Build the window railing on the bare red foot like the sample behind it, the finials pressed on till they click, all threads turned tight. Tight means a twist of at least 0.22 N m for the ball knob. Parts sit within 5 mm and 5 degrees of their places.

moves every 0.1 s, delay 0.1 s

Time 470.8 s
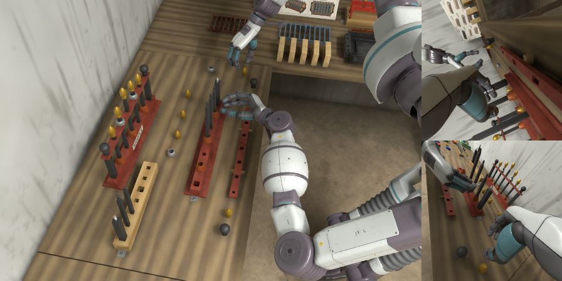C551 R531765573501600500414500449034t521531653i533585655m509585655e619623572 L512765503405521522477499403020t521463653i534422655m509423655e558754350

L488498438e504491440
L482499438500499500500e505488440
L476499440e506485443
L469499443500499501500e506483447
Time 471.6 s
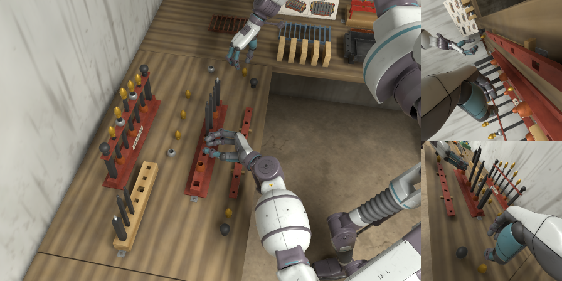C551 R531765573500600500414500449034t521531653i533585655m509585655e619623572 L492763455404520521478499402019t521462653i534422655m509422654e563741307

L456498453e505480470
L456499453e505482473
L457500452500499500500e506484476
L459502451e507486478
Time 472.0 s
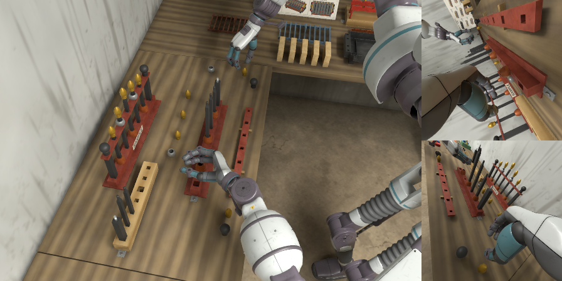C551 R531765573501600500414501449034t521531653i533585655m509585655e619623572 L473763435404520520479499402019t521462653i534422655m509422654e565733295

L460502451501499501500e508489481
L461504452e508492484
L461505454e506494489
L463505463500499500500e501497496
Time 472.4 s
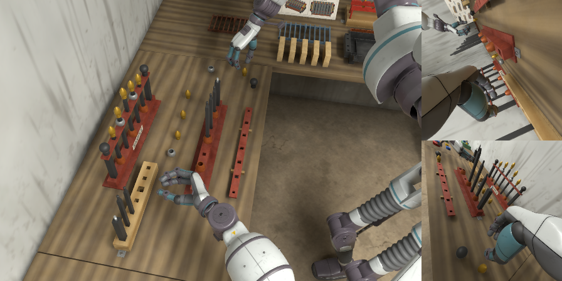C551 R531765573500600500414501449034t521531653i533585655m509585655e619623572 L456764415404519520480500402019t521462653i534422655m509422654e568729288

L466504476
L471502491
L474500500
L478500504
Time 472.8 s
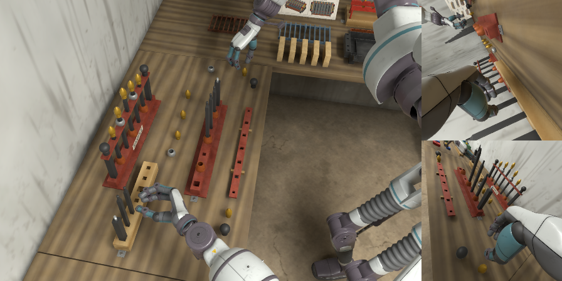C551 R531765573501600500414501449034t521531653i533585655m509585655e619623572 L443766406404519519480500402019t521462653i534422655m509422654e565728291

L481499504
L489500502
L496500501
hold
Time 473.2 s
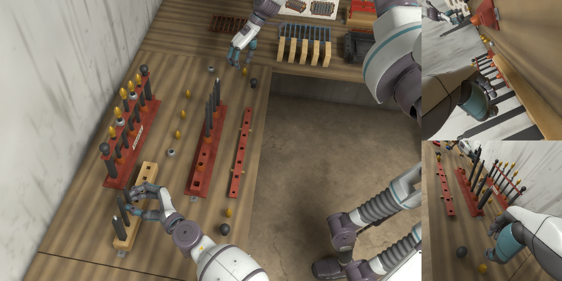C551 R531765573501600500414501449034t521531653i533585655m509585655e619623572 L436766407404519519480500402019t521462653i534422655m509422654e561728294

hold
Lt500498500i500503499m500501500
Lt500495500i500507499m500505500
Lt500495500i500506500
Lt500495500i500504500m500505500
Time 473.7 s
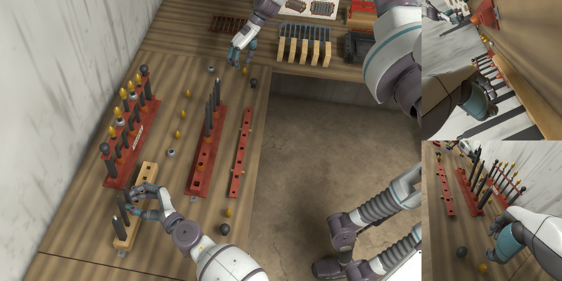C551 R531765573501600500414501449034t521531653i533585655m509585655e619623572 L436765407404519519481500402013t521459653i534427654m509425654e561727294

Lt500501500i499500500m500505500
Lt500501500i500499500m500505500
Lt501493498i499504499m500502499
Lt501485496i499507498m499503498
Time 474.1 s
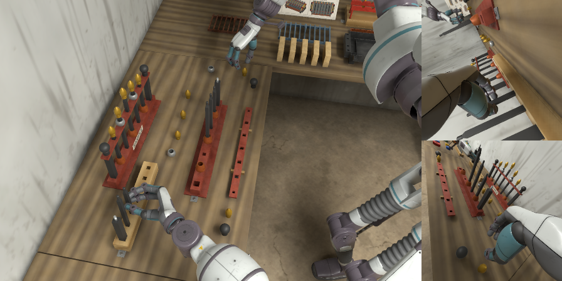C551 R531765573501600500414501449034t521531653i533585655m509585655e619623572 L436765407404519519481500402011t521459654i534427655m509429655e561727294

Lt502480494i499509497m499505497
Lt501483494m499506496
Li498509497m500507496
Li498509497
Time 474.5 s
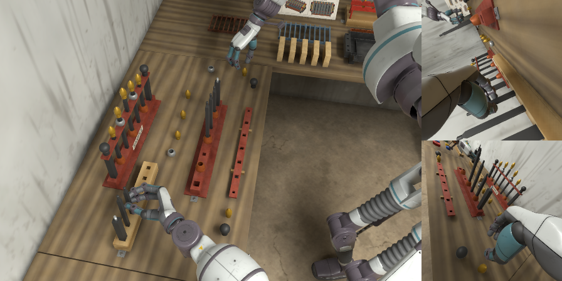C551 R531765573501600500414501449034t521531653i533585655m509585655e619623572 L436765407404519519481500402007t521456653i534429655m509428654e561728294

Lt502484495
L500498500
L500487500
L500474500
L501467500
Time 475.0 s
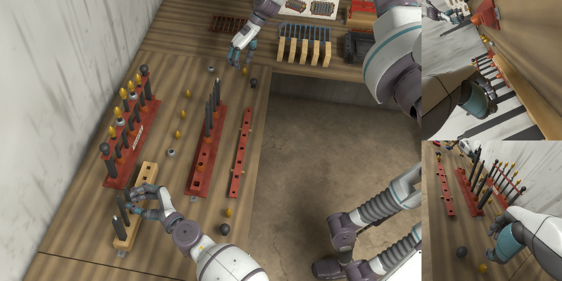C551 R531765573501600500414501449034t521531653i533585655m509585655e619623572 L436762407404519519481500402007t522456653i534429655m510429654e560723293

L505471503
L512478509
L522486518
L534490528
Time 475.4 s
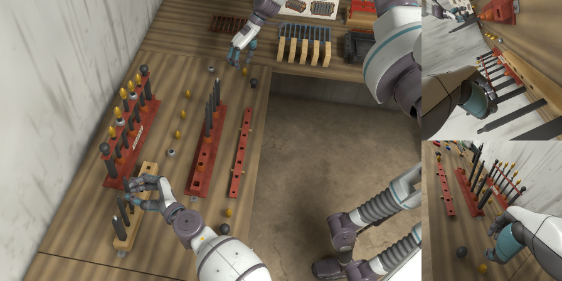C551 R531765573501600500414501449034t521531653i533585655m509585655e619623572 L439751409404519519481500402007t522456653i534429655m510429654e558715290

L542491535499501499500
L547490538
L548491539499501499500
L549495540
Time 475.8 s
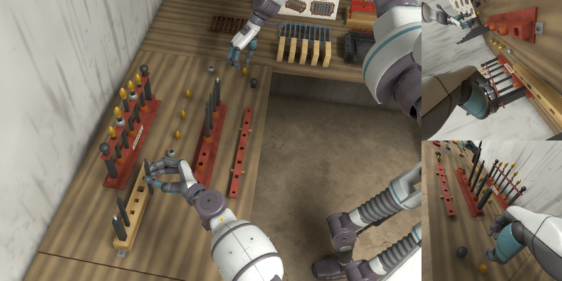C551 R531765573501600500414501449034t521531653i533585655m509585655e619623572 L457747424404521519480499402007t522456653i534429655m510429654e557713291

L548495540499501499500
L548496539
L546496538500502499500e490504518
L541499534
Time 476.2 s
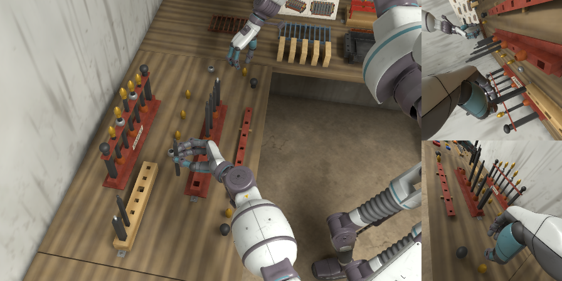C551 R531765573501600500414501449034t521531653i533585655m509585655e619623572 L475746439404522520479498402007t522456653i534429655m510429654e554715295

L533500528
L522508518
L511511508
L504509503
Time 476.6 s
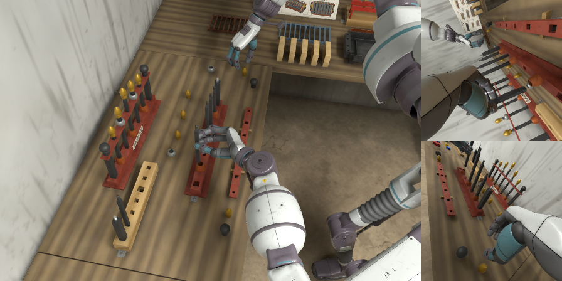C551 R531765573501600500414501449034t521531653i533585655m509585655e619623572 L490747451405523521478498402007t522456653i534429655m510429654e552721303

hold
L500499500
L500500500499500499500
hold
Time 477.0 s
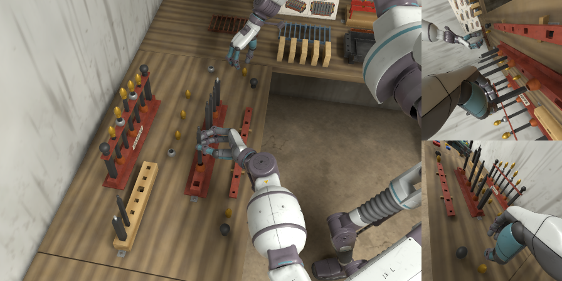C551 R531765573501600500414501449034t521531653i533585655m509585655e619623572 L490749451405523521478498402007t522456653i534429655m510429654e552721303

L500499500
hold
L500500498502500501500
L501502498503500502500
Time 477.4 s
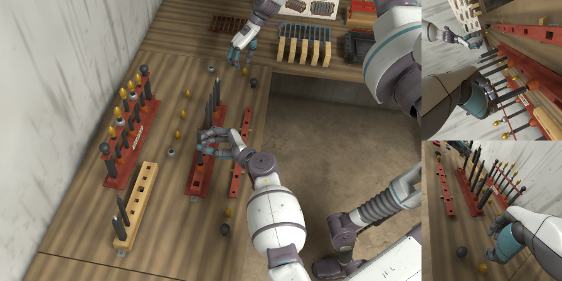C551 R531765573501600500414501449034t521531653i533585655m509585655e619623572 L490749451405523521478498402007t522456653i534429655m510429654e552722303

L501505498
L501505500501500501500
L500505500
L500506500
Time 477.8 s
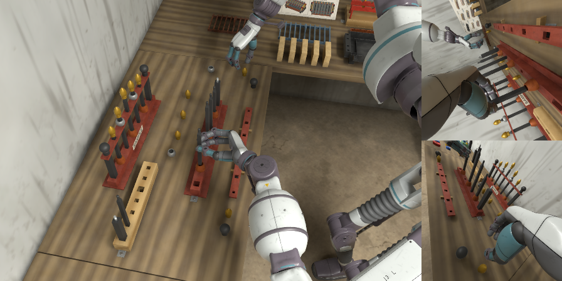C551 R531765573501600500414501449034t521531653i533585655m509585655e619623572 L491751451405521522478500402007t522456653i534429655m510429654e555726303

L500505500
L500505500
L500505500
L500505500
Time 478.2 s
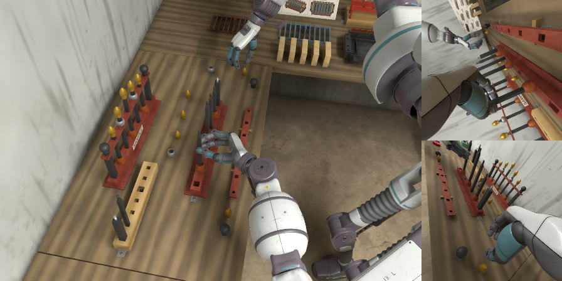C551 R531765573501600500414501449034t521531653i533585655m509585655e619623572 L491753451405521522478500402007t522456653i534429655m510429654e556728303

L501505500
L500505500
L500505500e500501500
L500505500
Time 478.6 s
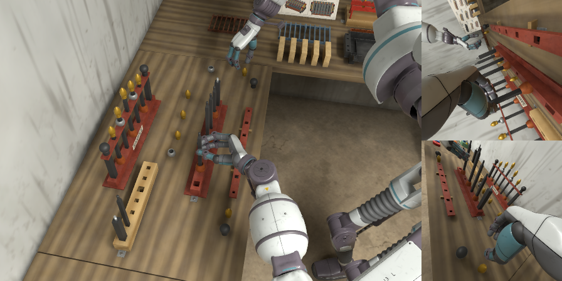C551 R531765573501600500414501449034t521531653i533585655m509585655e619623572 L490755451405521522478500402007t522456653i534429655m510429654e557730303

L500505500
L500506500
L500505500
L500505500
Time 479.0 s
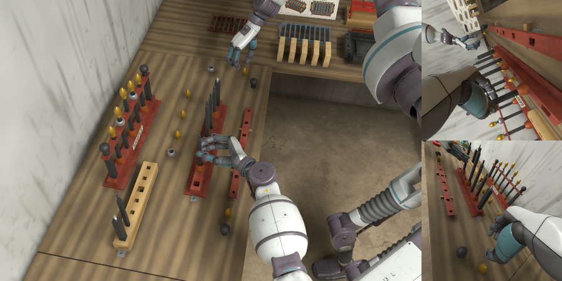C551 R531765573501600500414501449034t521531653i533585655m509585655e619623572 L491758451405521522478500402007t522456653i534429655m510429654e558731303

L500505500
L501506500t501485495m499507497
L501505500
L500505500
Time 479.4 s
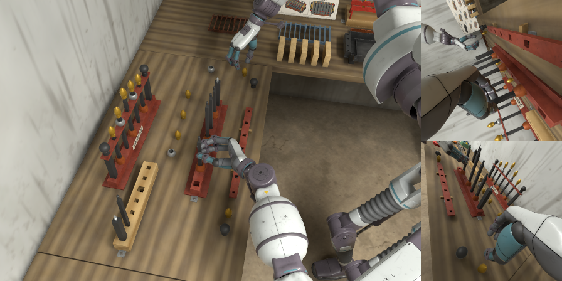C551 R531765573501600500414501449034t521531653i533585655m509585655e619623572 L491760451405521522478500402007t522456653i534429655m510429654e558733303

L500505500
L500506500
L500506500
L500505500
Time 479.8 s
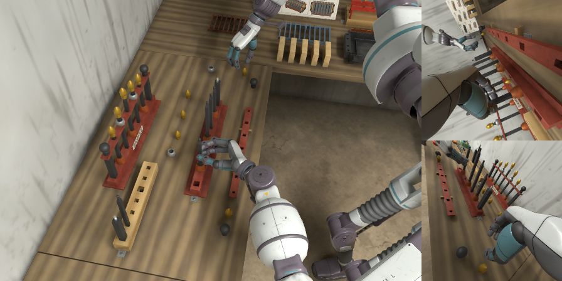C551 R531765573501600500414501449034t521531653i533585655m509585655e619623572 L491763451405521522478500402007t522456653i534429655m509429654e560735304

L500505500
L500505500
hold
hold
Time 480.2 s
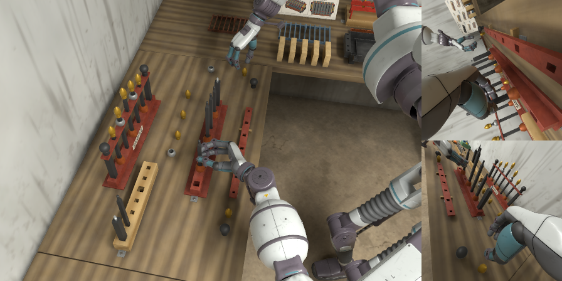C551 R531765573501600500414501449034t521531653i533585655m509585655e619623572 L491765451405521522478500402007t522456653i534429655m509429654e561737304

hold
L501500500t500492498i499505499m499503499
Lt501500500i500501500m500501500
Lt500501500i500499500m500499500
hold
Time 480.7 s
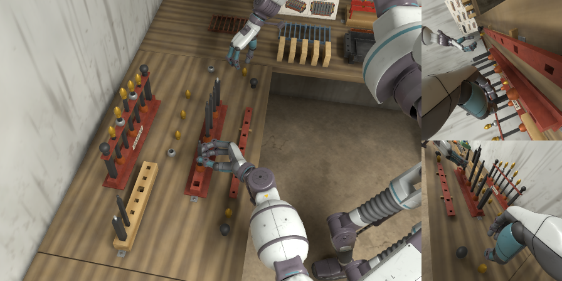C551 R531765573501600500414501449034t521531653i533585655m509585655e619623572 L491765451405521522478500402009t522457653i534428655m509428654e561737304

Lt500500499i500499500m500499500
L503500499t500501500i500499500m500499500
L513500497t500503500i500496500m500496500
L523501494
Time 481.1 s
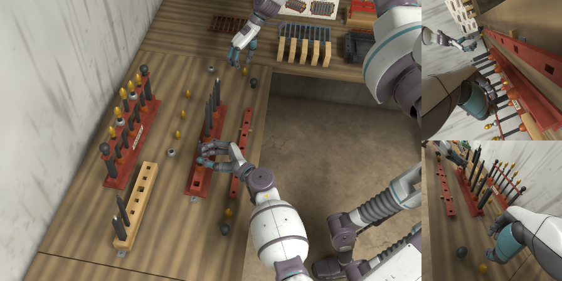C551 R531765573501600500414501449034t521531653i533585655m509585655e619623572 L492765451405521522478500402012t522459653i534427655m509427654e562737303

L521501488e511501486
L512500481t500501500
L496499469
L481501459
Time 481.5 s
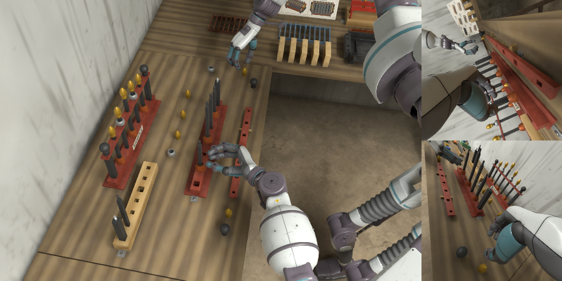C551 R531765573500600500414500449034t521531653i533585655m509585655e619623572 L499765445405521522478500402017t522461653i534423655m509423654e567737295

L466500454
L456500455500499501500e510484476
L449500457
L447501461
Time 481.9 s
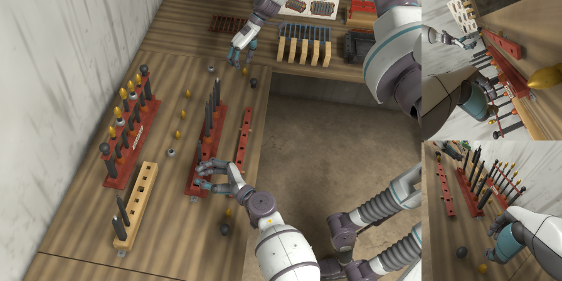C551 R531765573500600500414501449034t521531653i533585655m509585655e619623572 L484765426404520521479500402018t522461653i534423655m509423654e572730285

L447501460
L449500459500499500500
L450500457
L452500458500499501500
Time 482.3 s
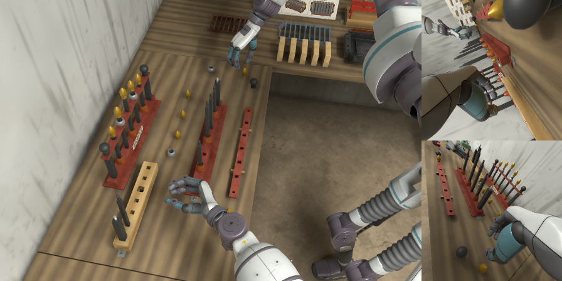C551 R531765573501600500414501449034t521531653i533585655m509585655e619623572 L462765409404520520479500402018t522461653i534423655m509423654e572728282

L455500464
L459501475
L466499489
L473500499
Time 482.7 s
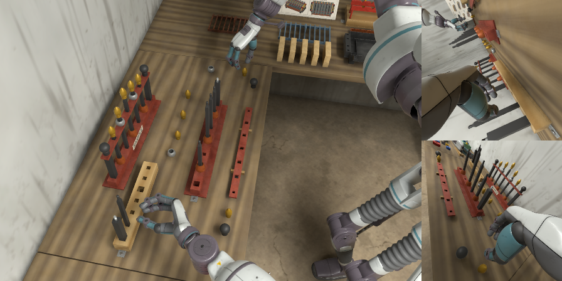C551 R531765573501600500414501449034t521531653i533585655m509585655e619623572 L443765395404519520479500402018t522461653i534423655m509423654e570728285

L477500505
L480500504
L488499503
hold
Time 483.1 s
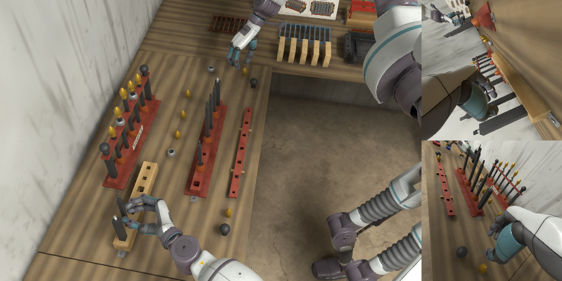C551 R531765573501600500414501449034t521531653i533585655m509585655e619623572 L434765396404519520480500402018t522461653i534423655m509423654e565727290

hold
L501500500
Lt500499500i500503500m500502500
Lt500495500i500506500m500505500
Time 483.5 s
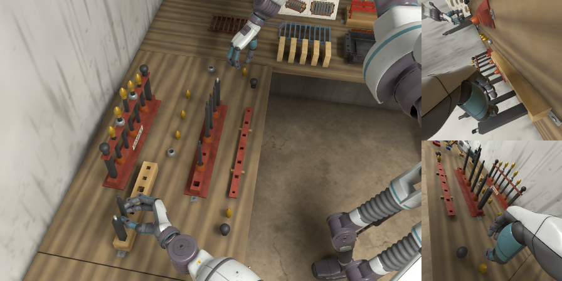C551 R531765573501600500414501449034t521531653i533585655m509585655e619623572 L434765396404519520480500402018t522461653i534423655m509423654e565727290

Li500506499
Li500507499m500505500
Lt500501500i500501500m500505500
Lt500497499i499501499m500501499
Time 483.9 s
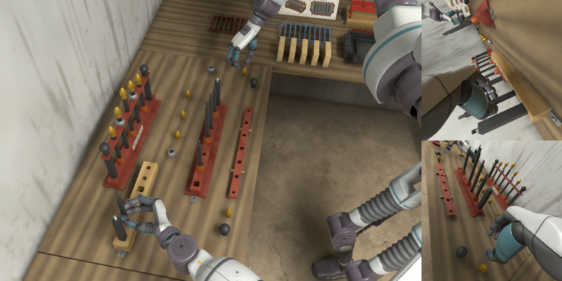C551 R531765573501600500414501449034t521531653i533585655m509585655e619623572 L433765396404519520480500402010t522458653i534428655m509428655e565727290

Lt501490497i499504498m499502498
Lt501483495i498507498m499504497
Lt501483495i498508498m499507497
hold
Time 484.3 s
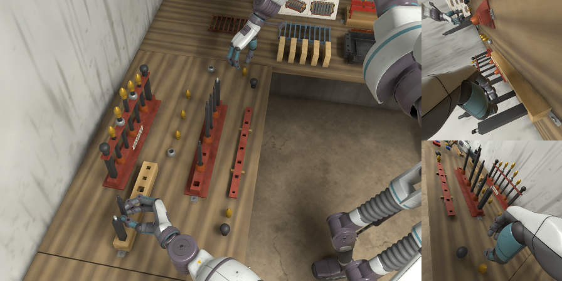C551 R531765573501600500414501449034t521531653i533585655m509585655e619623572 L433765396404519520480500402007t522456653i534429655m509428654e565727290

hold
L500486500
L500472500
L501466501
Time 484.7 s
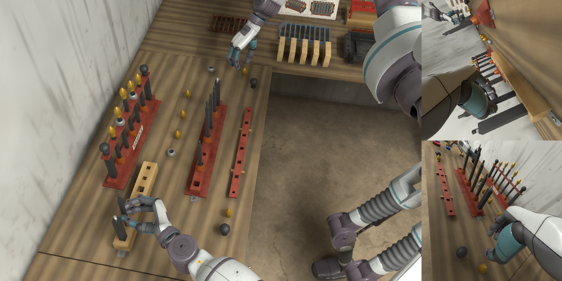C551 R531765573501600500414501449034t521531653i533585655m509585655e619623572 L433762396404519520480500402007t522456653i533429655m509428654e563723288

L505471505
L512477515
L521482528
L531485540
